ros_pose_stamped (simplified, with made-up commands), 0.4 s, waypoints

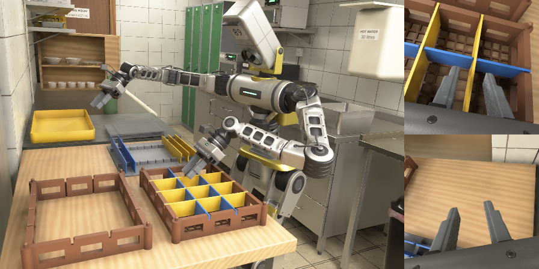R 592 -384 212, 76 12 -64, 15 -99 0, 34. L 478 109 74, 70 -17 -69, -24 -97 0, 34. Base. Camera 1075 920 497, -60 -75 -28, -79 61 6
right_pose: {position: {x: 0.5921, y: -0.3841, z: 0.2124}, orientation: {x: -0.904, y: -0.069, z: -0.421, w: 0.033}}
right_gripper: {position: 0.0344}
left_pose: {position: {x: 0.4779, y: 0.1091, z: 0.0739}, orientation: {x: 0.913, y: -0.110, z: 0.389, w: 0.048}}
left_gripper: {position: 0.0343}
base: {forward: 0.0000, left: 0.0000, turn_left: 0.000}

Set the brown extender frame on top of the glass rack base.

right_pose: {position: {x: 0.6246, y: -0.2690, z: 0.1850}, orientation: {x: -0.907, y: 0.000, z: -0.422, w: -0.002}}
left_pose: {position: {x: 0.5762, y: 0.1647, z: 0.1060}, orientation: {x: 0.909, y: -0.109, z: 0.399, w: 0.048}}
